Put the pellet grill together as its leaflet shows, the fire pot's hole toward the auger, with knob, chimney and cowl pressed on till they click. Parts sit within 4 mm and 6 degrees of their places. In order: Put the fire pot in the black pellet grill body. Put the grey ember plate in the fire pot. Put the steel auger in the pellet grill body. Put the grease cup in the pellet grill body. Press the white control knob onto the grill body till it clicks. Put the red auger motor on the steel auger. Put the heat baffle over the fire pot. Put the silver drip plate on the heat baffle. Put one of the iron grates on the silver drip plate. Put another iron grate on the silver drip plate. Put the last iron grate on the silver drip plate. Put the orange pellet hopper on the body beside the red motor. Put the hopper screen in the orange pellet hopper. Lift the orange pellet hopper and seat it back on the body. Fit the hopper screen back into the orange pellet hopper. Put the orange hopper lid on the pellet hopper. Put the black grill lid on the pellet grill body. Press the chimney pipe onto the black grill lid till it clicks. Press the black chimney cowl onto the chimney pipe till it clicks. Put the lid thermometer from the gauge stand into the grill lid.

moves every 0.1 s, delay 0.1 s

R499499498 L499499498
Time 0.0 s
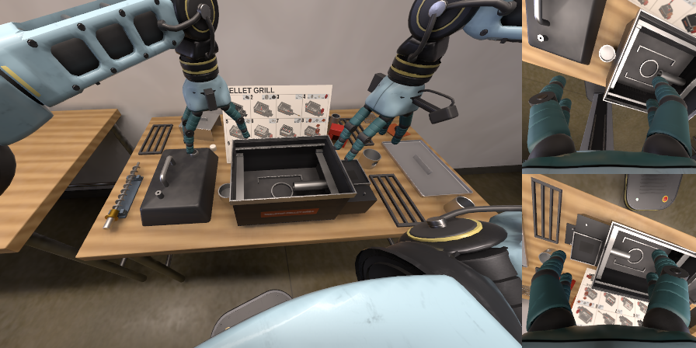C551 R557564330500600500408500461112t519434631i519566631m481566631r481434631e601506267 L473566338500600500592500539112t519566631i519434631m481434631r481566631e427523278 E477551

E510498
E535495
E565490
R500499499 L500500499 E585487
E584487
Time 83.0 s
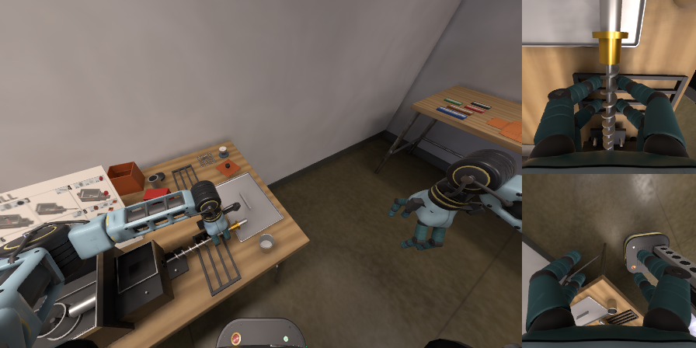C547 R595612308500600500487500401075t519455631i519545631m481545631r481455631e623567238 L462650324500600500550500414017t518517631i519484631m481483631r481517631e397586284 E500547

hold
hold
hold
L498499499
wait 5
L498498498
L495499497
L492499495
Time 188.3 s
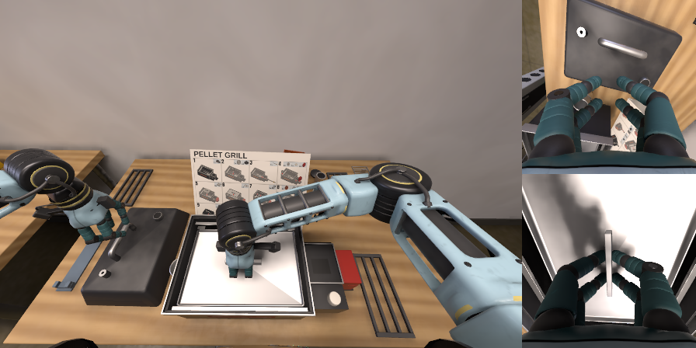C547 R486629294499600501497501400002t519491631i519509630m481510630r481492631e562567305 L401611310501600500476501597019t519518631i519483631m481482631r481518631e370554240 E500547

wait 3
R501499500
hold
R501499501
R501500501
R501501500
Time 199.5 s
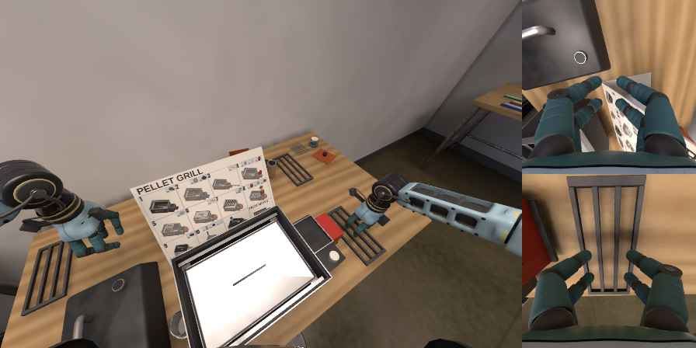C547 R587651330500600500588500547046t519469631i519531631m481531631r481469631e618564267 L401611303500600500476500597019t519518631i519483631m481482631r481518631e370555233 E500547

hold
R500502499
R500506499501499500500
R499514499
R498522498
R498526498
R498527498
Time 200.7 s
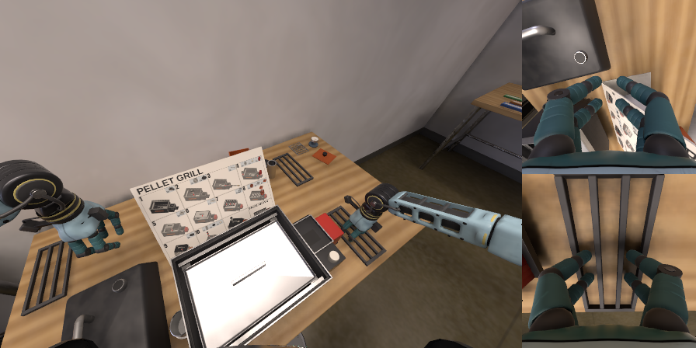C547 R586661329500600500588500548046t519469631i519531631m481531631r481469631e615568270 L401611303500600500476500597019t519518631i519483631m481482631r481518631e370555233 E500547

hold
hold
Rt500505500i500495500m500495500r500505500
hold
Rt500505500i500495500m500495500r500505500
Rt500506500i500501500m500501500r500505500
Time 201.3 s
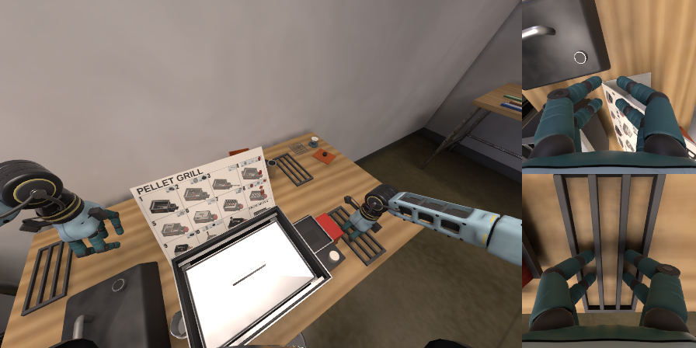C547 R586662329500600500588500548038t519474631i519528631m481527631r481473631e615568270 L401611303500600500476500597019t519518631i519483631m481482631r481518631e370555233 E500547

Rt500503500i500501500m500501500r500505500
Rt500505498i500492498m500492498r500507498
Rt500512496i500478494m500478494r500518494
Rt500519493i500467488m500467488r500529488
Rt500521492i500466486m500466486r500531486
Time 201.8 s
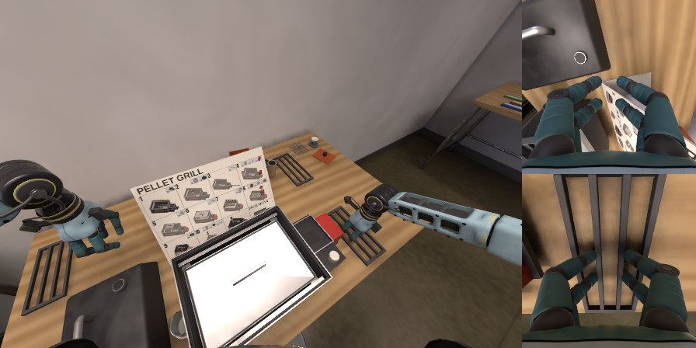C547 R586662329500600500588500548034t519476631i519526631m481526631r481476631e615568270 L401611303500600500476500597019t519518631i519483631m481482631r481518631e370555233 E500547

R500498499i500468486m500468486
R500491499
R500480499
R500462500
R499443499
R496430498
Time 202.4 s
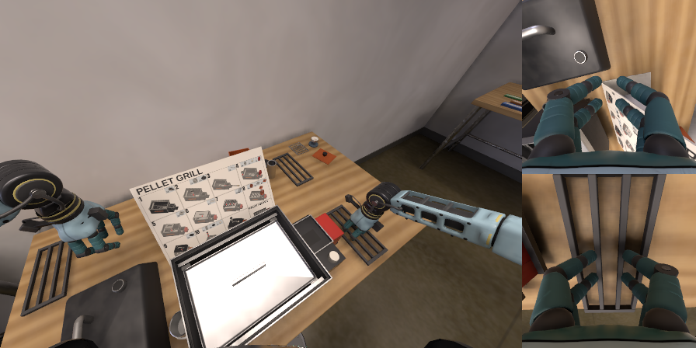C547 R586658329500600500588500548033t519477631i519526631m481526631r481476631e616566268 L401611303500600500476500597019t519518631i519483631m481482631r481518631e370555232 E500547

R490420495
R479422490
R465430483
R449442476e500486504
R436452470
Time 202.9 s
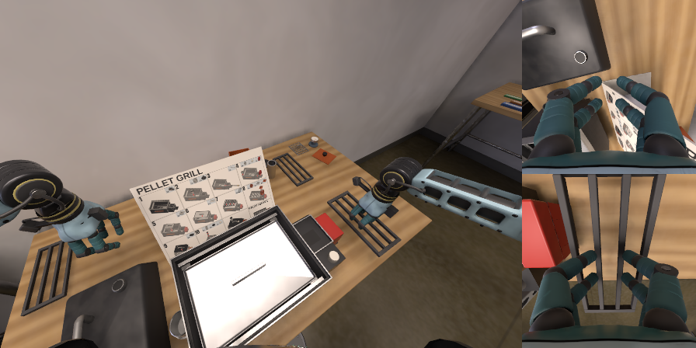C547 R580629327500600501588500548033t519477631i519526631m481526631r481476631e620558263 L401611303500600500476500597019t519518631i519483631m481482631r481518631e370555233 E500547

R427458466499499500500
R423461463
R421464462
R420466462
R419470461500499500500
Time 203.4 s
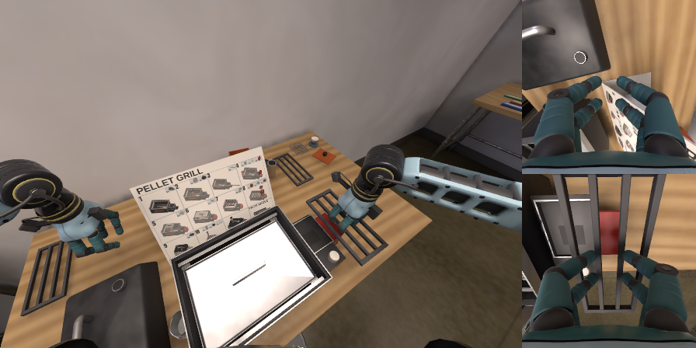C547 R555615316500600500587500548033t519477631i519526631m481526631r481476631e617556271 L401611303500600500476500597019t519518631i519483631m481482631r481518631e370555233 E500547

R418474461e453494557
R417477460e444494558
R417481459e432493557
R416483459e422492553
R417485459
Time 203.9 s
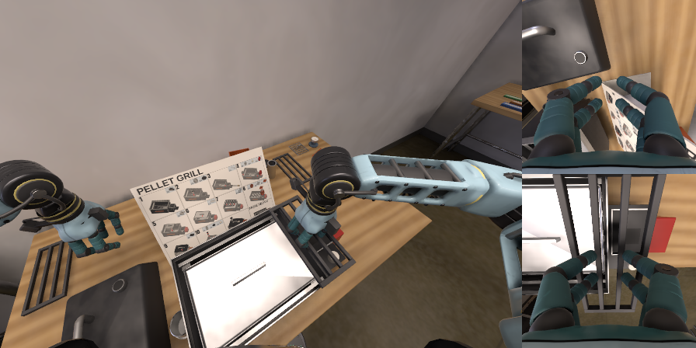C547 R525607303501600501587499549033t519477631i519526631m481526631r481476631e600555291 L401612303500600500476500597019t519518631i519483631m481482631r481518631e370555233 E500547

R422492462
R431502465
R445513472
R462523480
R478525487
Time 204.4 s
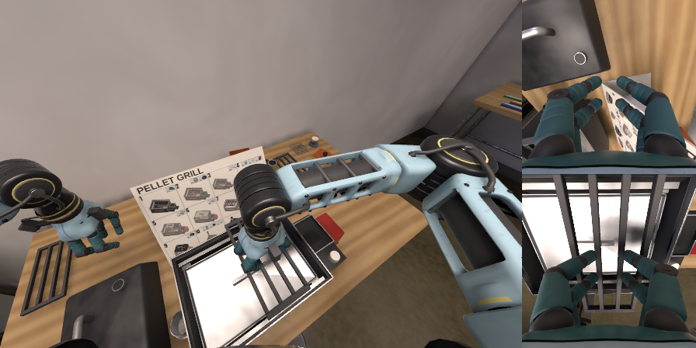C547 R495606289501600500587499549033t519477631i519526631m481526631r481476631e568554306 L401611303500600500476500597019t519518631i519483631m481482631r481518631e371555233 E500547

R490521493
R496513496
hold
hold
hold
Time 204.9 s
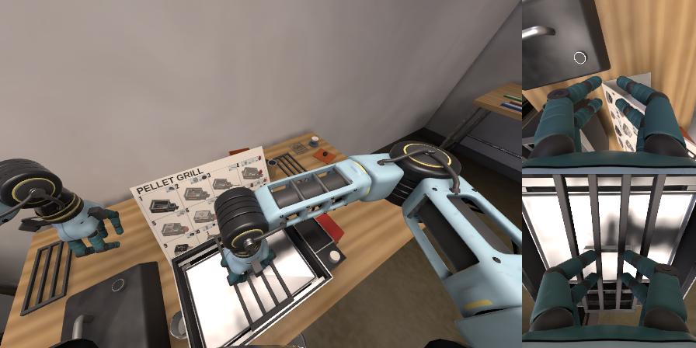C547 R491613287500600500587500549033t519477631i519526631m481526631r481476631e564557306 L401611303500600500476500597019t519518631i519483631m481482631r481518631e370555233 E500547

hold
hold
hold
R501498499
hold
R502498499
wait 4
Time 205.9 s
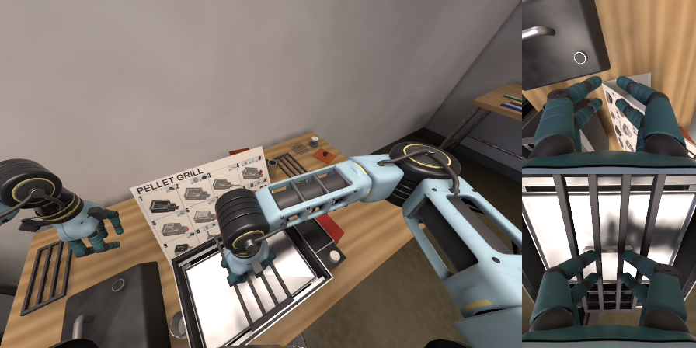C547 R491613287500600500587500549033t519477631i519526631m481526631r481476631e565557306 L401611303500600500476500597019t519518631i519483631m481482631r481518631e370555233 E500547

R501498498502499501500
R500499498504499502500
R499500498506499503500
R499502498507500503500
R500503498506500503500
R501504499
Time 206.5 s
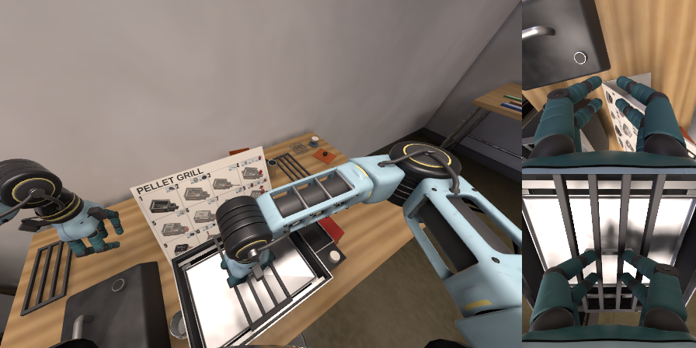C547 R490614287497600507587499550033t519477631i519526631m481526631r481476631e565556306 L401611303500600500476500597019t519518631i519483631m481482631r481518631e371555233 E500547

R502505499
R502505497
R503505496
R503504495
R503504496
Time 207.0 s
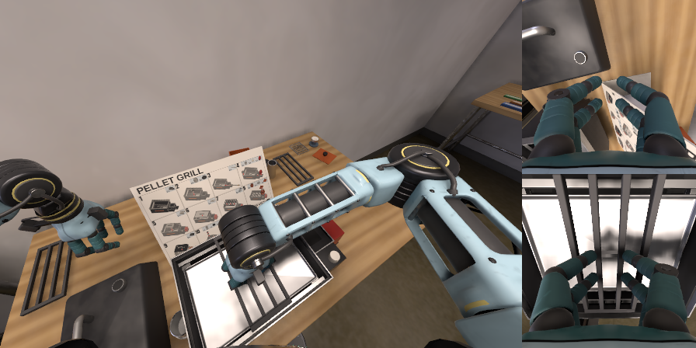C547 R491617286496600508587499550033t519477631i519526631m481526631r481476631e565557306 L401611303500600500476500597019t519518631i519483631m481482631r481518631e371555233 E500547

R502504496
R502505497
R501505498499500499500
R501505498497500499500
R501505499496500498500
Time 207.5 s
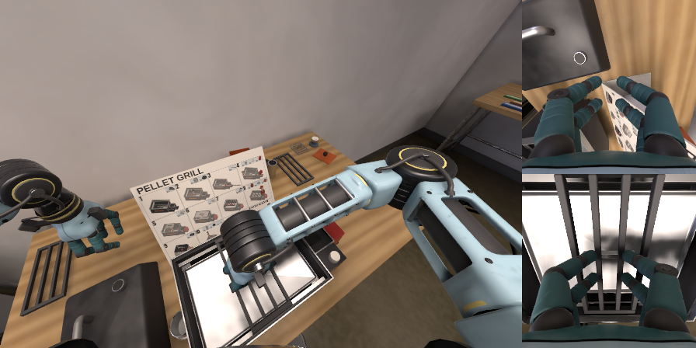C547 R491619286497600507587499550033t519477631i519526631m481525631r481476631e565559306 L401611303500600500476500597019t519518631i519483631m481482631r481518631e371555232 E500547

R500505499495500498500
R500505500495500497500
R500504500
R501504500
R501503499499500499500
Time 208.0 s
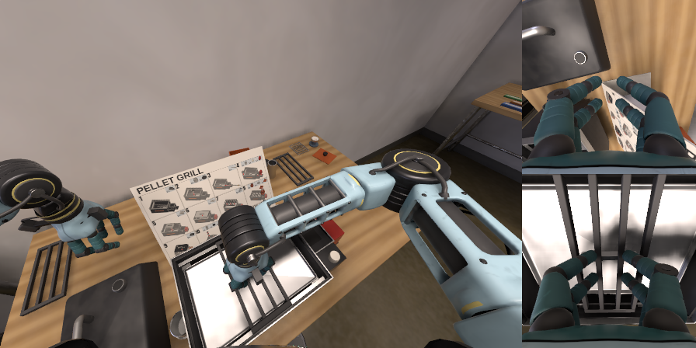C547 R491622286500600501587499550033t519477631i519526631m481526631r481476631e564560306 L401611303500600500476500597019t519518631i519483631m481482631r481518631e371555233 E500547

hold
hold
hold
R501498499t500519493i500468486m500468486
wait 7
Ri500469487m500469487r500530487 Lt500501500i500498500m500499500r500501500
R501500499t500509497i500484495m500484495r500515495 L498501499500501500500t500513500i500487500m500487500r500513500
Rt500499500i500501500m500501500r500499500 L494503498500503500500i500487500
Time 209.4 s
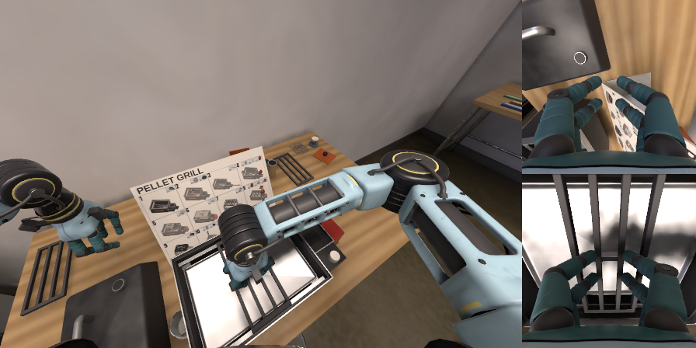C547 R491622287501600501587499550033t519477631i519526631m481526631r481476631e564561306 L401611303500600500476500597021t519519631i519482631m481482631r481518631e371555233 E500547

Rt500498500i500502500m500502500r500498500 L483509497500509500500
Rt500496500i500504500m500504500r500496500 L470515497500515500500
R501499499i500503500m500504500 L452524496500524500500
R501497499i500503500m500503500 L438531495500530500500
R501488499t500498500i500501500m500501500r500497500 L427536494501535501500e503503486
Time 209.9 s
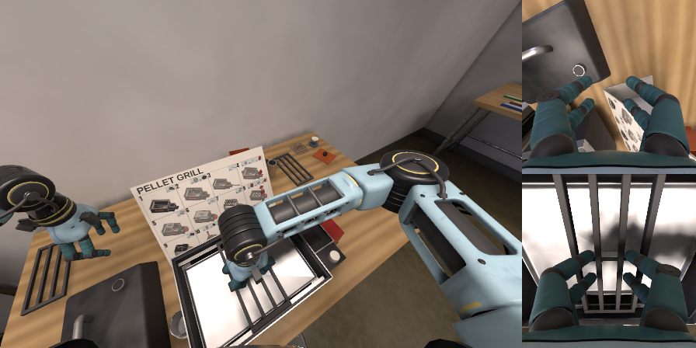C547 R491622287501600501587499550042t519472631i519530631m481530631r481472631e564561306 L391616303501600499493501600045t519530631i519470631m481470631r481530631e371555229 E500547

R503477500t500498500 L422538493501538501500e502504491
R510466503 L419540493501539501500
R521460506 L418540492501540501500
R538465513 L418540492501540501500
R555474519 L418540492501540501500
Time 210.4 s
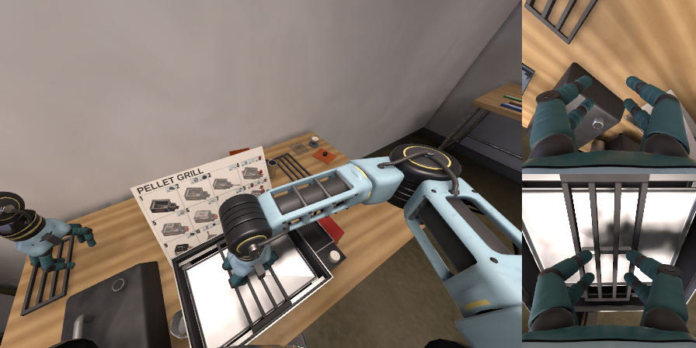C547 R493614287500600501587499550044t519470631i519531631m481531631r481470631e567557306 L365630302502600499536500593045t519531631i519469631m481470631r481531631e372556228 E500547

R570485525 L419540493501539502500
R581494528 L421538493502538502500
R586500530499500500500 L429533494502534502500
R589503530 L440526495502529503500
R590504527 L457517497502521503500
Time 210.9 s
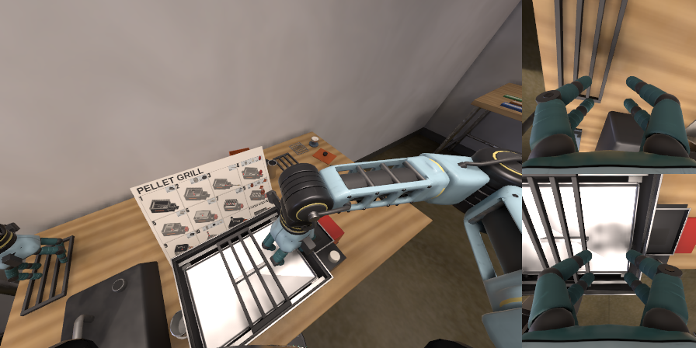C547 R520608298499600501587500550045t519470631i519531631m481531631r481470631e600554291 L333646299503600499579498562045t519531631i519469631m481470631r481531631e371556245 E500547

R590504521 L472509499502513503500
R591504511 L485504500501507502500
R592504501
R593504490
R593504483
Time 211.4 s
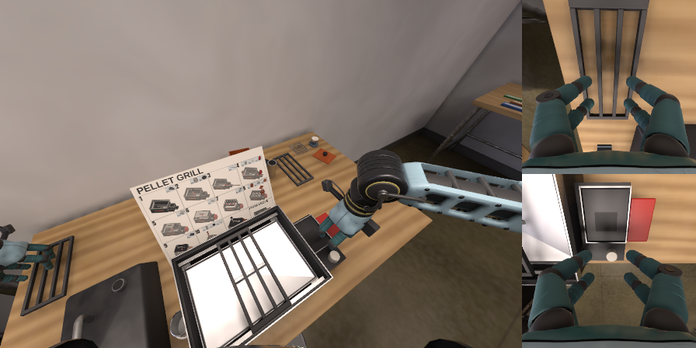C547 R553609304499600500587501550045t519470631i519531631m481531631r481470631e622553261 L323650299501600500587499549045t519531631i519469631m481470631r481531631e371558253 E500547

R591504477
R588505475e507493408
R579504477e499495423
R566504480e494497441
R547503486e494498462
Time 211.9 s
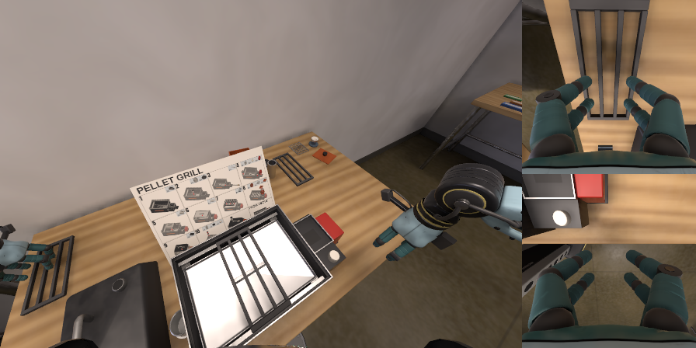C547 R586611297499600501587500550045t519470631i519531631m481531631r481470631e625551228 L323650299500600500587500549045t519531631i519469631m481470631r481531631e371558253 E500547

R530502490e496500477
R516501495
R508500497
hold
hold
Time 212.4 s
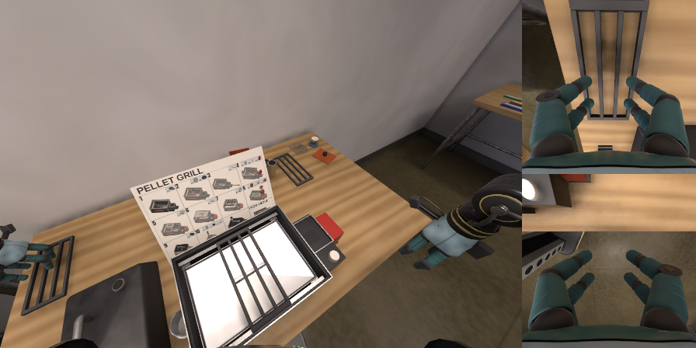C547 R595612294500600500587500550045t519470631i519531631m481531631r481470631e623551222 L323650299500600500587500549045t519531631i519469631m481470631r481531631e371558253 E500547

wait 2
L501502499
L500505499
L500514499
L499521500501500501500
L499527500
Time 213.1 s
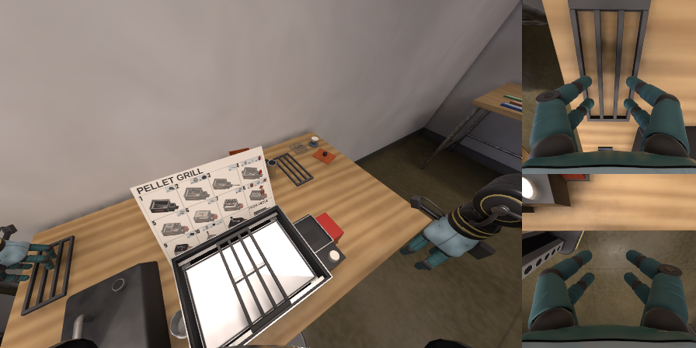C547 R595612294500600500587500550045t519470631i519531631m481531631r481470631e623551222 L323652299500600500587500549045t519531631i519469631m481470631r481531631e372559256 E500547

L499526500
L499520499
L500513499
hold
hold
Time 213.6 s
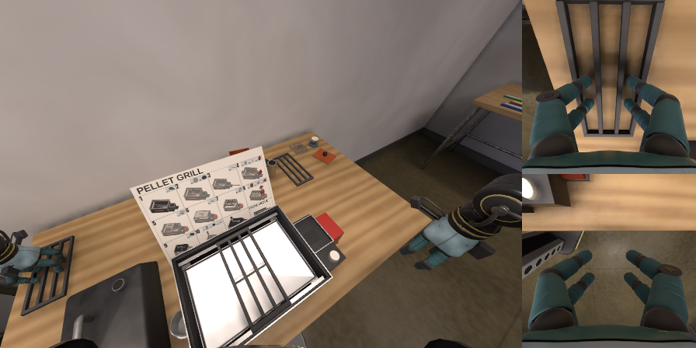C547 R595612294500600500587500550045t519470631i519531631m481531631r481470631e623551222 L323661299500600500587500549045t519531631i519469631m481470631r481531631e374564260 E500547

hold
hold
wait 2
Lt500495500i500505500m500505500r500495500
hold
Lt500495500i500505500m500505500r500495500
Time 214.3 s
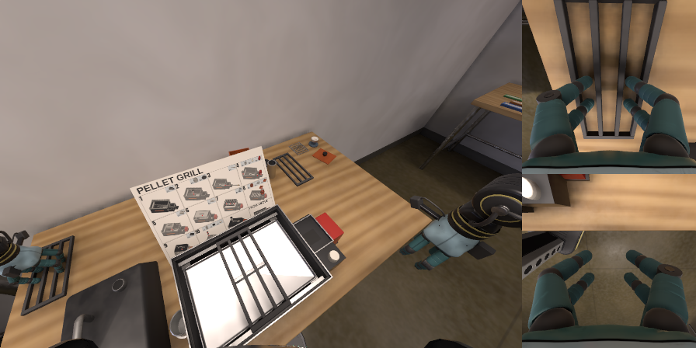C547 R595612294500600500587500550045t519470631i519531631m481531631r481470631e623551222 L323661300500600501587500549039t519527631i519472631m481472631r481528631e374564261 E500547

Lt500500501i500505500m500506500r500495500
Lt500501500i500501500r500495500
Lt500495499i500506499m500506499r500494499
Lt500486496i500518494m500518494r500481494
Lt500479493i500530488m500530487r500469487
Lt500478492i500532486m500533485r500467485
L500498499500500500500t500479492r500468486
L500492499
L500481499
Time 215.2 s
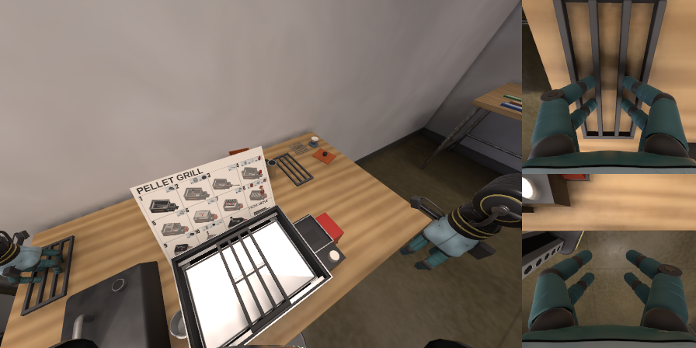C547 R595612294500600500587500550045t519470631i519531631m481531631r481470631e623551222 L323661300500600500587500549033t519525630i519475631m481476631r481525631e374564261 E500547

L500469499t500480493
L501458499
L502456499
L502464499
L501476499
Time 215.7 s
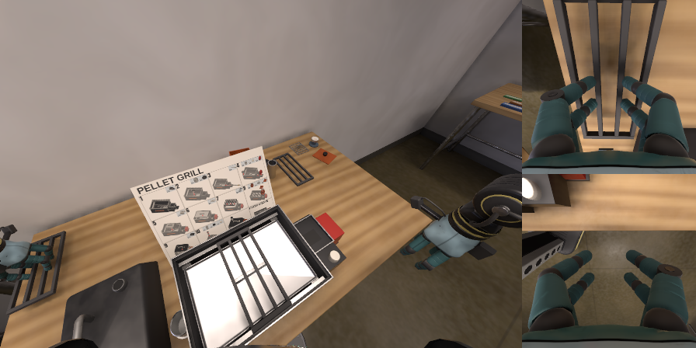C547 R596611293500600500587500550045t519470631i519531631m481531631r481470631e624551222 L323649300499600500587500549033t519524630i519475631m481476631r481525631e371557252 E500547

L501486500
hold
hold
hold
hold
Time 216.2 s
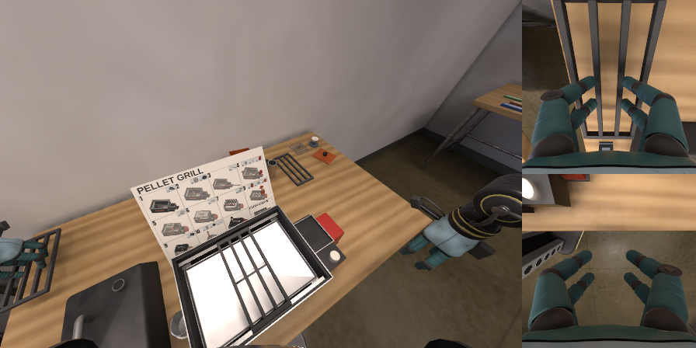C547 R596611293500600500587500550045t519470631i519531631m481531631r481470631e624551222 L323646300500600500587500549033t519524630i519475631m481476631r481525631e371556250 E500547

hold
L501497499 B500499502
B500495507
B499490515
B499484523
L503495498 B499479531
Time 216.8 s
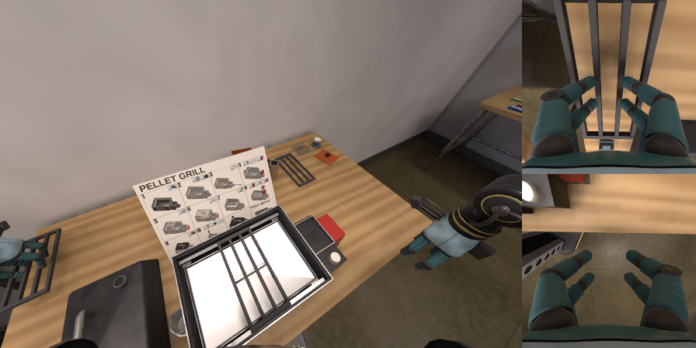C547 R596611293500600500587499550045t519470631i519531631m481531631r481470631e625551222 L323647300500600500587500549033t519524630i519475631m481476631r481525631e372556250 E500547

L503496498 B499473539
B499468547
B499463554
B499460560
B499456566
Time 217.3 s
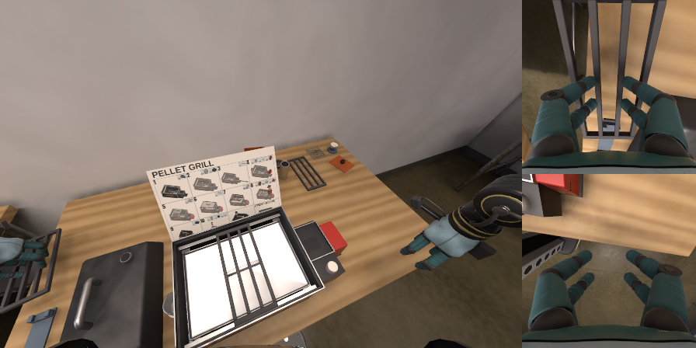C547 R596611293500600500587500550045t519470631i519531631m481531631r481470631e624551222 L323646300500600500587500549033t519524630i519475631m481476631r481525631e371556250 E500547

B499452572
B499448576
B500446580
B500444583
B500442586
